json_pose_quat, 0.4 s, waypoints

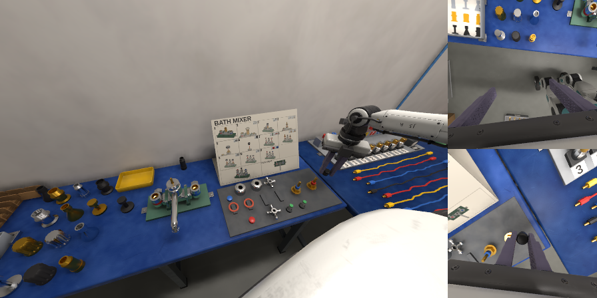R 293 -631 98, 1 0 -100, -81 -58 0, 27. L 320 359 312, 0 0 -100, 0 -100 0, 128. Base. Head -30 40. Camera 144 -42 577, 66 -38 -64, -50 -87 0
{"right": {"position": [0.293, -0.631, 0.098], "rotation": [0.001, 0.890, -0.456, 0.003], "gripper": 0.027}, "left": {"position": [0.320, 0.359, 0.312], "rotation": [0.000, -1.000, -0.001, 0.000], "gripper": 0.128}, "base": [0.000, 0.000, 0.000], "head": [-0.521, 0.699]}

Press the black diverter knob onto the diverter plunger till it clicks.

{"right": {"position": [0.339, -0.519, 0.145], "rotation": [-0.001, 0.896, -0.445, -0.001], "gripper": 0.000}, "left": {"position": [0.319, 0.360, 0.312]}, "head": [-0.519, 0.699]}
